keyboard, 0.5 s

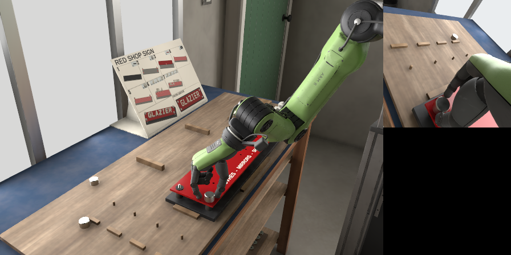R 44 512 654, 1 100 -9, -100 0 -6, 16, tips 14 25 124, 15 68 126, 6 43 73, -10 40 66. Base. Camera 579, 0 45 89, 100 -1 0

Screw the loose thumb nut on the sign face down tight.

> d3 r1 s3 i6 q10 j1 x1
